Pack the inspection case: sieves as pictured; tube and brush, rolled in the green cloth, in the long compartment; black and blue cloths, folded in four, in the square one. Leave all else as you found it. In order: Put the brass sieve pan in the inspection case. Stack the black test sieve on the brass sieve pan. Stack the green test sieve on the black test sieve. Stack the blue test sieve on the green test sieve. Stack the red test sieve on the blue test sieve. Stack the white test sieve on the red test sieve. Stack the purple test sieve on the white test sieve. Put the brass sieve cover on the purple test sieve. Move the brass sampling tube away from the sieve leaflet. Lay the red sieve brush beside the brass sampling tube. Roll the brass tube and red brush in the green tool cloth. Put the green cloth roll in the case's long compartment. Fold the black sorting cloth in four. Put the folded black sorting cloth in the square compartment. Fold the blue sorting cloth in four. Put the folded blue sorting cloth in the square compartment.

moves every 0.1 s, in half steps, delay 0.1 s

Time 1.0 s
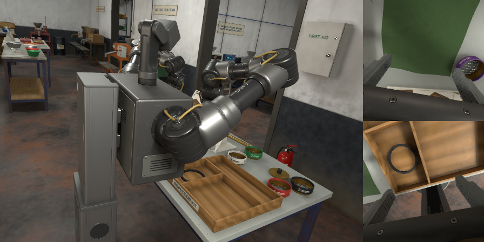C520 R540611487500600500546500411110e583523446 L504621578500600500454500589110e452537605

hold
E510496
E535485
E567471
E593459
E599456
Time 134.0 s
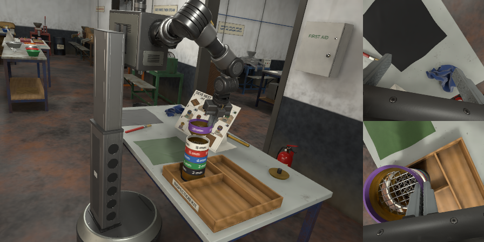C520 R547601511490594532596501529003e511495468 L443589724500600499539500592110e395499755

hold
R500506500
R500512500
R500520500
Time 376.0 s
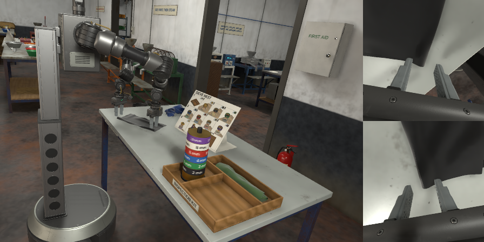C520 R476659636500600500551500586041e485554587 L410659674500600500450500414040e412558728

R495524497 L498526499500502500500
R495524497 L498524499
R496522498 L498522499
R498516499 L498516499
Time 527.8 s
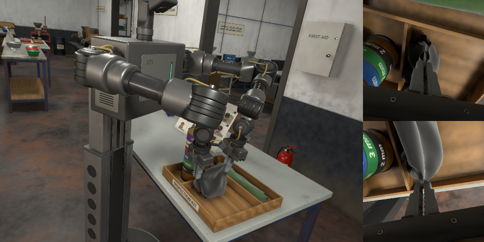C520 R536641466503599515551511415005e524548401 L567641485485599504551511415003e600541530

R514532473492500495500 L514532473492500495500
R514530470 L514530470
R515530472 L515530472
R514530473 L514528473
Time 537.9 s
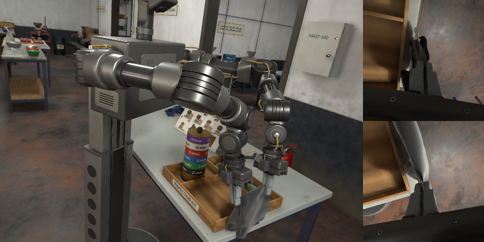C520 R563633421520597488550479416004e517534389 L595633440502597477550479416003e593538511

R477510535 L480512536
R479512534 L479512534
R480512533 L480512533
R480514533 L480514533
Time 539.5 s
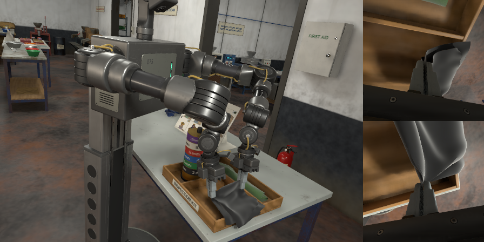C520 R548647447519598490551481416004e525547404 L580647466500598479550482416003e599546529

R492512510501500502500 L493512511
L497506507501500502500
hold
R500500500
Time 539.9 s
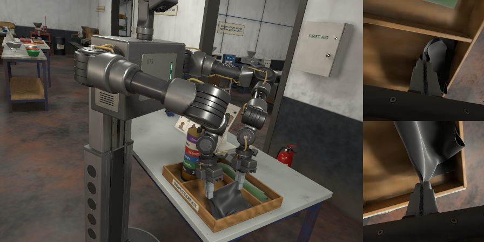C520 R547648448518598490551482416004e525548404 L579648467499598480551483415003e599547529

hold
hold
R498504504 L498506504
R496510505503500501500 L494512506502500499500
R492518510504500502500 L492518510503500501500
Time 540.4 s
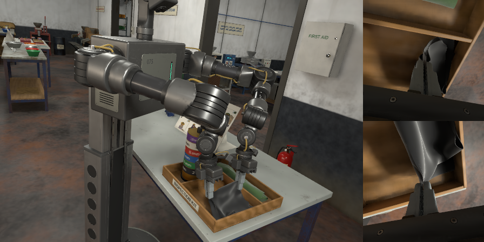C520 R547649448518598490551482416004e525548405 L579649467499598480551483415003e599547529

R491522512504500502500 L491520512504500502500
R489524516504500502500 L491524515504500502500
R488524519504500502500 L488524519504500502500
R488524519507500503500 L487524520505500504500
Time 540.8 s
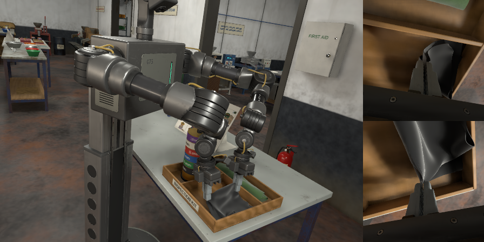C520 R545653451516598493551485415004e525552405 L577653470498598482551486415003e599550529

R487524520507500503500 L487524520507500503500
R485522518507500503500 L487522520507500503500
R485520521507500503500 L483522522507500503500e499508498
R484518524 L482518525505500504500
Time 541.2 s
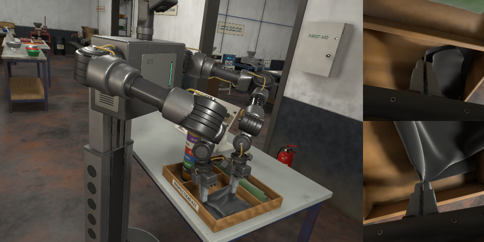C520 R543657454514599497551490415004e524557405 L575657473496599486551490415003e598554529

R484516527504500502500 L482514525505500504500
R482512528504500502500 L484510527504500502500
R482510528e505508516 L484510527
R484506524 L485508526503500501500
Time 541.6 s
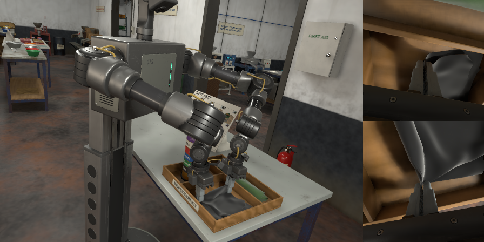C520 R540661459512599500551494414004e524561407 L571660478494599489551494414003e598555530

R488504522 L488504522
R490502518501500502500 L490502518
R493500511 L491502512
R496500505
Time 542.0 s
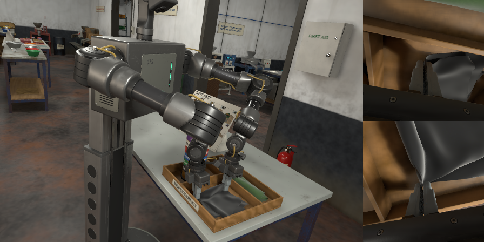C520 R537662464512599501551494414004e525562410 L569661483494599490551495414003e599556532

hold
hold
hold
R499500503500500500510 L499500503500500500510
R498500504500500500518 L499500503500500500519
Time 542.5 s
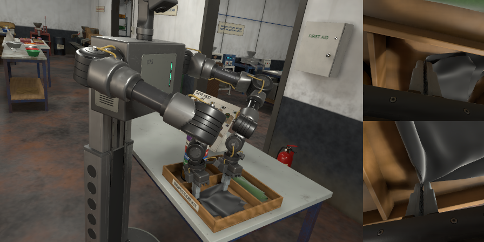C520 R537661464512599501551495414004e525562411 L568662483494599490551495414003e599557533

R496500505 L497500507
R495500508500500500508 L495498508500500500514
R495498508504500502500 L494498509504500502500
R495496510508500505500 L494494509508500505500
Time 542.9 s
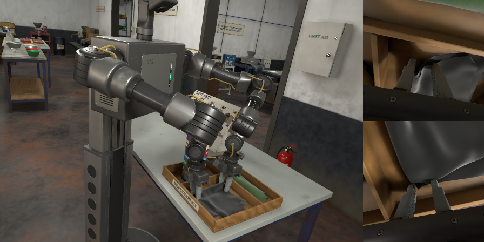C520 R536662465512599501551495414030e525562411 L568662484494599490551495414030e599557534

R494488509510500505500 L494488509510500505500
R492480510511500507500 L495480510511500507500
R491470512514500508500 L493470511515500509500
R492462514516500511503 L491462512516500511500
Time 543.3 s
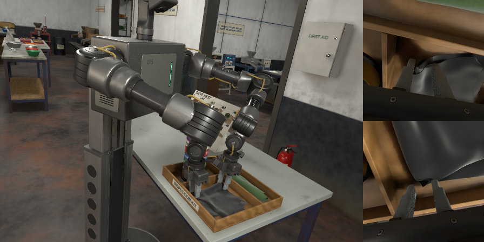C520 R535659467507599508551503414030e524561407 L567659487489599497552503414030e599553532

R495456510516500511500 L492456510515500509500
R497450507515500509506 L496450505514500508506e499460479
R501446497510500505500 L502446496511500507500e499452479
R508442486507500503504 L508442486507500503510
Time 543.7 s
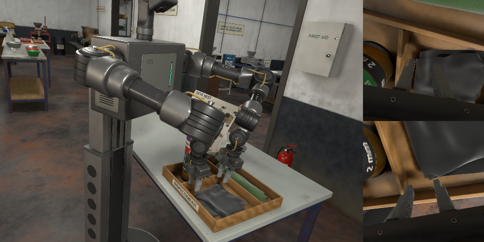C520 R534651469502599517551514415036e523558403 L566651488484599506551513415030e599548529

R515440474500500500500e497444476 L515440474500500500500
R521442466493500497504e499438484 L519442467495500496504
R525448461490500495500e500438488 L525448461490500495500
R526458458489500493500 L526458458489500493500
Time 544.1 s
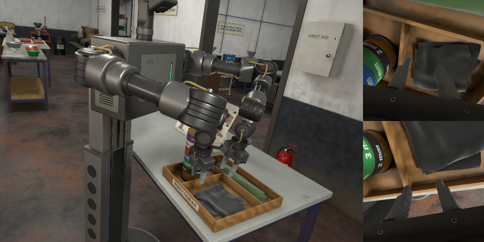C520 R537639464502599517551514415044e522545398 L569639483484599506551514415044e599537527

R522472463490500495500 L524470462490500495500
R517482471493500497500 L516482469
R510492482 L510490482
R505498492499500498503 L503498493499500498500
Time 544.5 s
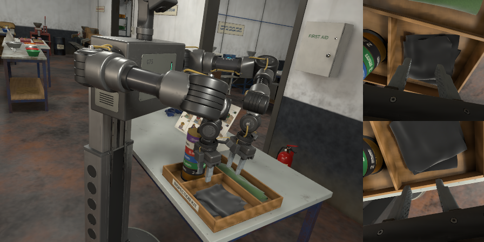C520 R541633458505599512551508414044e522540396 L572633477487599501552508415044e599534526

hold
hold
L501500502
hold
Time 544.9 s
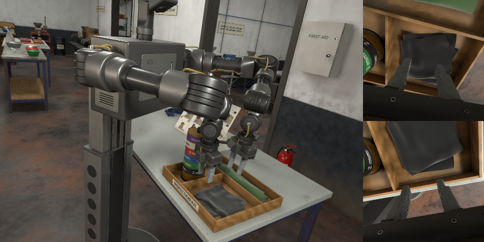C520 R541633457506599511551507414047e521540396 L573633476488599500552507415044e598534526

hold
hold
R505504497500500500496 L502506499500500500497
R511510491499500498489 L504512500499500498490
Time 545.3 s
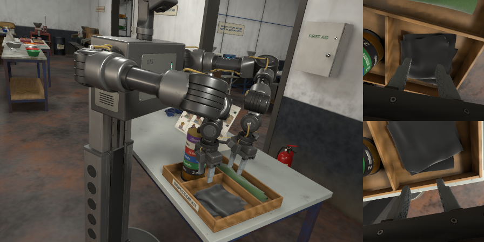C520 R541633457506599511551507414047e521540396 L573633476488599500552507415044e598534526

R521518485 L509522499
R528522480499500498491 L512528500498500497482
R534526479498500497500 L513532499
R534528479498500497492 L513534499498500497491
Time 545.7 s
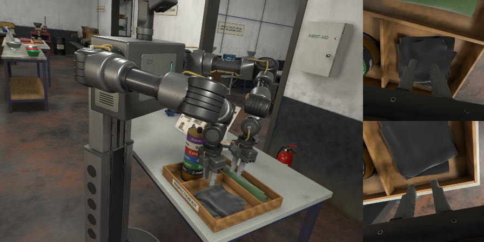C520 R547637453507599510551506414028e521543395 L575639476489599500552505415025e599538526

R536528478498500497500 L513534499498500497500
R535528476498500497493 L513534499497500495493
R535530476498500497500 L513534499
R534528479498500497495 L513534499498500497491
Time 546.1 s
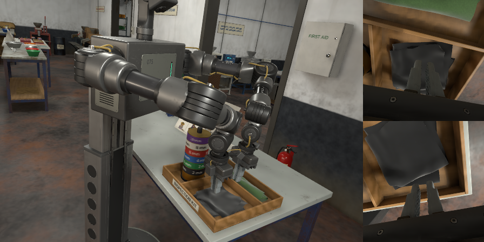C520 R553642449508599509551504414013e521546395 L578644475491600498552503414009e599541526

R536528478497500495500 L513536499498500497500
R534528479497500495494e501514506 L512534497497500495500
R532532480e502516508 L508534498
R532534483498500497500e506514513 L505534497
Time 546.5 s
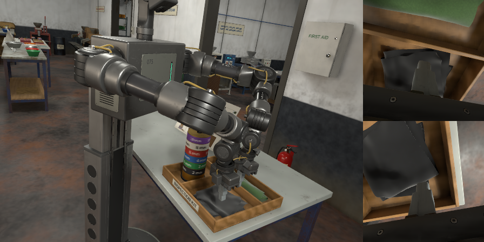C520 R559648445511599508552501414000e521549396 L580651475494600497552501414000e598546526

R526538489e503526512 L503536498
R520538495e505526516 L502536496
R513536499 L501530497
R511530498 L499524498
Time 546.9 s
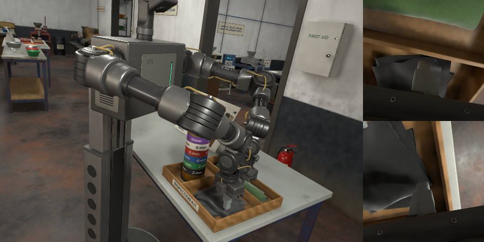C520 R564656443512599507552500414000e522554399 L581658474494600497552500414000e597551524

R506528499 L502518499
R503530501 L500520500
R500526500 L500518500
R498522501 L500516500
